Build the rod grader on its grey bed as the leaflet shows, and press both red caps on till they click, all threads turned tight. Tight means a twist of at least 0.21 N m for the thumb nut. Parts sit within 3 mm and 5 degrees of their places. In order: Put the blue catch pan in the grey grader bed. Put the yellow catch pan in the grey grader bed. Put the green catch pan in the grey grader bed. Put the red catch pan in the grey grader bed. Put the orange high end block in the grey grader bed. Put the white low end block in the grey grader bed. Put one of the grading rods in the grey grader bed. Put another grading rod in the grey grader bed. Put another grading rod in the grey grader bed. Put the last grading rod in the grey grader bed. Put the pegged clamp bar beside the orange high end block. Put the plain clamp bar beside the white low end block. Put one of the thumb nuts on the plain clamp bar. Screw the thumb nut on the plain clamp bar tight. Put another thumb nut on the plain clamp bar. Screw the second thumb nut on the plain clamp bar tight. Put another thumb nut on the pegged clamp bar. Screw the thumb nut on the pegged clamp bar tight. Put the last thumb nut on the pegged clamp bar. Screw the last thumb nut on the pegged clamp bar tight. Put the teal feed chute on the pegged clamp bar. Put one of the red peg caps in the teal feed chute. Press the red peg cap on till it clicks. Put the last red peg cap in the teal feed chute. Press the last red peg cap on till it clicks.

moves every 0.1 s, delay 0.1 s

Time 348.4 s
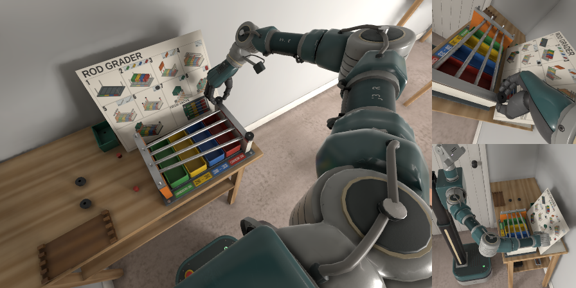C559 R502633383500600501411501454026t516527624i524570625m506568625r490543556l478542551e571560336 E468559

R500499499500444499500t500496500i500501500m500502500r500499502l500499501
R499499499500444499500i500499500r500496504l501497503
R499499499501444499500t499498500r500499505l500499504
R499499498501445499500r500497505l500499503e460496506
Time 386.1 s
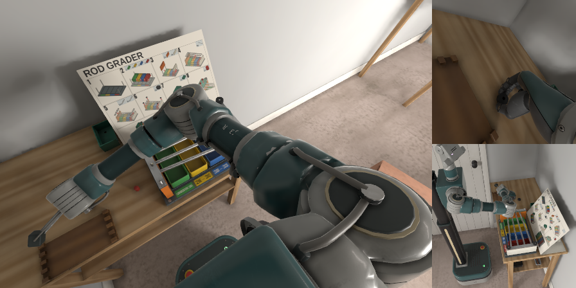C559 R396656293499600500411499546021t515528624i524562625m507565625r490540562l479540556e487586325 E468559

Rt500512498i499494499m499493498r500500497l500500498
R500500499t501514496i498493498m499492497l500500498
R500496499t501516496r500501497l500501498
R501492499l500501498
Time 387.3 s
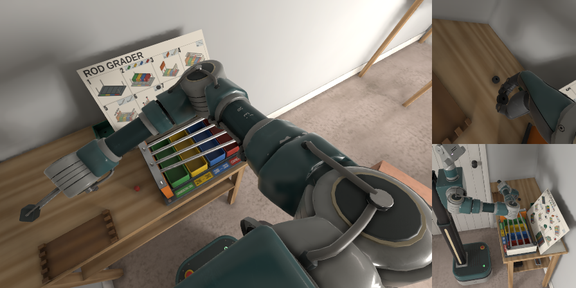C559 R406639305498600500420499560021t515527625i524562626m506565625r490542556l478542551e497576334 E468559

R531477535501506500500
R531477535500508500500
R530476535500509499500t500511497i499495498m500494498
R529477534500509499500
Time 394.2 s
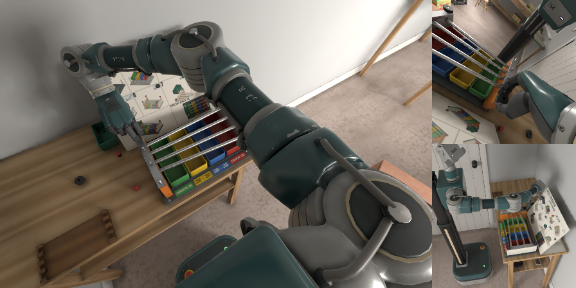C559 R436626340500600501548501412020t515528624i525561625m507565625r490543556l478542551e495560336 E468559

R498501498500473500500
R497501498500454500500t500498500i500501500m500502500
R498500498500446500500t499498500i500502500m500502500
R498498498501444500500t499495500i500506500m500506500r500499502l500499501e482486490
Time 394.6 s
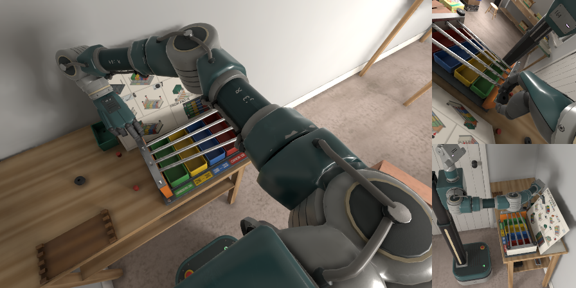C559 R435626340500600500579500438026t516526624i525565626m507567625r490543556l478542551e488558332 E468559

R499498498501444500500i499507499m500505500l500500503
R499498498500444500500t500497500i499506499m500503500r500499505l500499504
R500499497500444499500i499503500r500499504l501497504
R500498497501445499500i500499500r500499507l501498505
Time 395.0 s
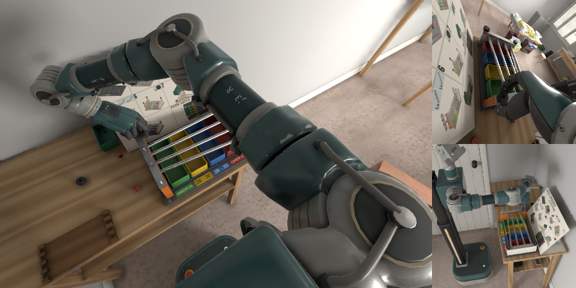C559 R435627340499600500599501517036t515522624i524573625m507572625r490541559l478541554e488552332 E468559

R500499498501445500500t500501500
R500499498500445500500r500500504
R501499498500445499500l500500502
R501499498500445499500r500500501e531488513
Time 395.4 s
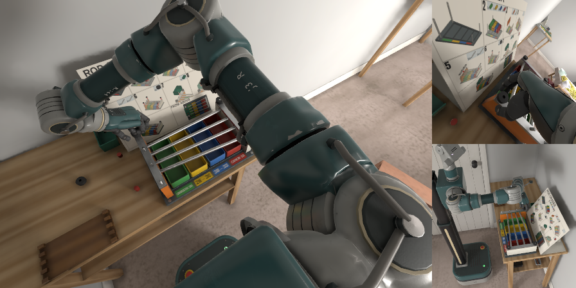C559 R435626340499600501562500578034t515522624i524571625m507572625r490541565l478539558e494545335 E468559

R500499499500445500500
R500498499500445500500
R501498499500445500500
R500498499500445500500
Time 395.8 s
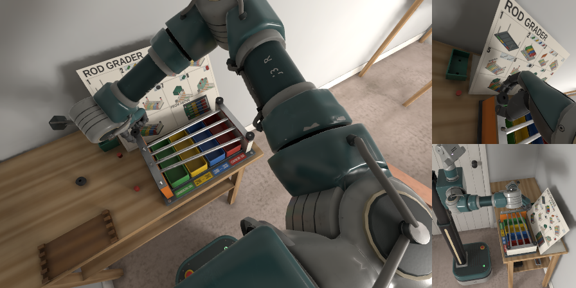C559 R435626340500600501484499599034t515523624i524571625m507572625r490541566l478539560e508539340 E468559

R500499499499445500500
R500499500499448500500t500503500i500497500m500497500
R500499501500459501500t500508500i500492500m500492500e526498502
R499499501500472501500t500503500i500497500m500497500e517504502
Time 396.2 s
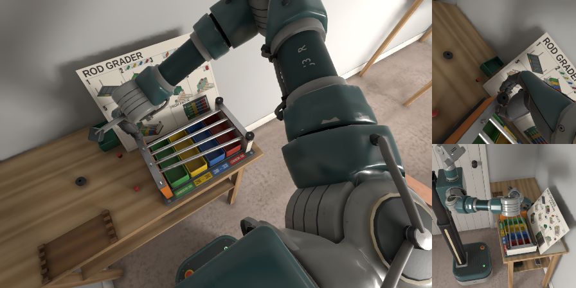C559 R435626340501600501413500549031t515524624i524570625m507570625r490541566l478539560e527536343 E468559

R499499500499486501500t500505499i499498499m500498499r500500499l501500499
Rt501511497i499497499m500496498r500500497l501500497
Rt501518494i499493498m499492497
Rr500500497
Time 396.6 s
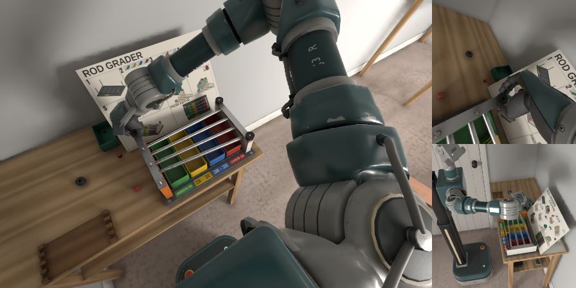C559 R435626340500600500405500532023t516528624i523565625m507567625r490541564l479539558e530536343 E468559

R499500499500503500500t501514497r500500497l501500497e503508502
R499500499500520500500t501513497e502522504
R499499499500539500500t501517495i499494498m500491497r500500497
R499499499501549500500t501515496i499495499m500492498r499500497l500500498
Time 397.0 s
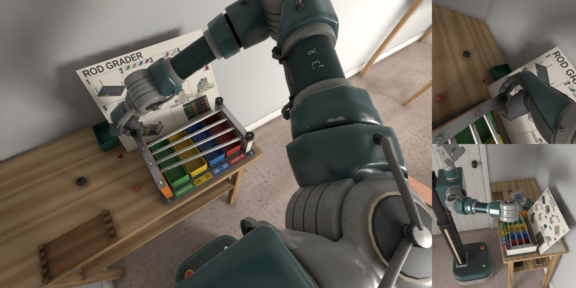C559 R435626340500600500410500543021t516529624i524564624m506567625r491540561l479539555e530541344 E468559

R499499499501552500500t501516495i499494498m500491497l500500498
R499499499501554500500t501517495i499493499r500501497
R499500499500554500500t501518494i499492498m500489496r500501498l500501498
R499500498500554499500e452508488
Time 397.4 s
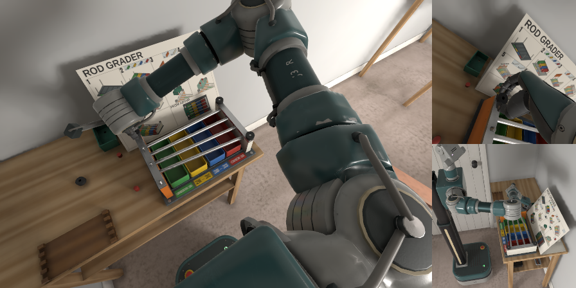C559 R435626340499600500474499597021t516530624i524564625m506567625r490541558l479539553e513549343 E468559

R499500498500554499500r500501499
R499500498500553499500
R500500498500553499500r500502499l500501499
R500500498500554499500
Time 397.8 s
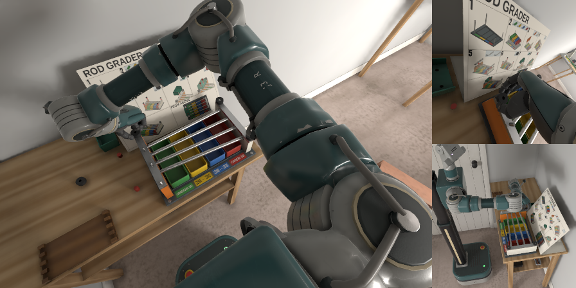C559 R435626340499600501542500591021t515530624i524564625m506567625r490542557l479540551e500552338 E468559

R500500498499554500500
R500500498499553500500
R500500498500553500500
R500499498500553500500
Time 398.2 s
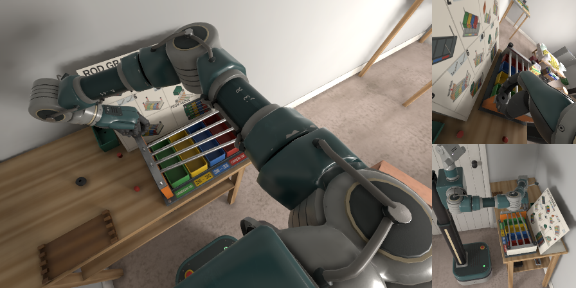C559 R435626340499600500595500532021t516530624i524564625m506567625r490543556l478541551e491560333 E468559

R500499498500553501500e487480494
R500500498500553501500e494479498
R500499498500553501500
R501499498500553501500
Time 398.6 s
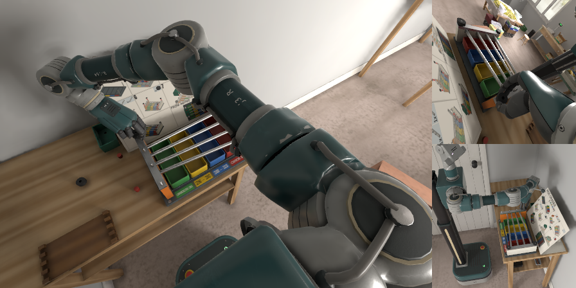C559 R436627340500600501584500446021t517530624i524564625m506566625r490543556l478541551e488558332 E468559

R501500498500552501500t498515495m500492497
R501499498500532500500t499506498i499497499m500496499
R500499498500504500500t501500500i500501500m500501500
R498500498500477500500t502500500i500502500
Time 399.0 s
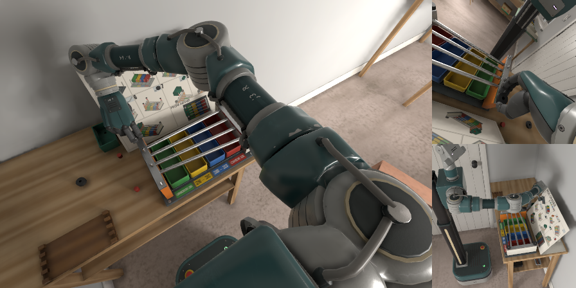C559 R436627340501600501542500409022t516528624i524564625m507567625r490543556l478541551e495560336 E468559

R498500498500456500500t501499500i500503500m500502500
R498499498500446500500t499499500i500503500m500503500
R499499498500444500500t499497500i500504500m500504500
R500499499501444500500t499497500m500502500
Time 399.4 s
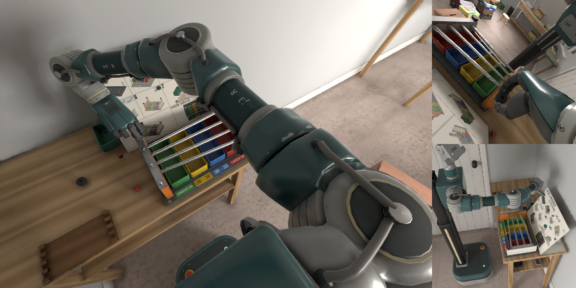C559 R435627340499600500582501443027t518527624i524568625m507568625r490543556l478541551e488559332 E468559

R500499500501444499500m500501500
R500499498501444499500r500500501l500500501
R500499498501444499500t499499500r500498504e506478503
R500499498500445499500t499499500r500499503l500498505
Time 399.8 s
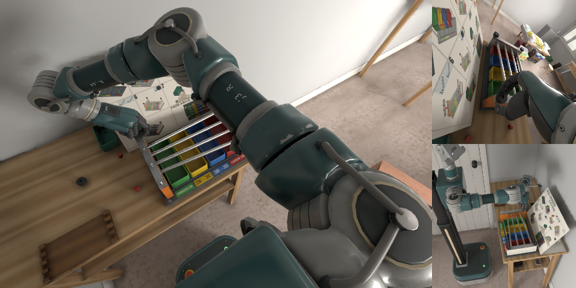C559 R435627340499600500597501523032t517524624i524570625m507571625r490543556l478541551e487552332 E468559

R500499498500446500500
R501499498500445500500t499499500r500500502l500499502
R501500498500445500500i500501500l501500502e533491515
R500500499500445500500
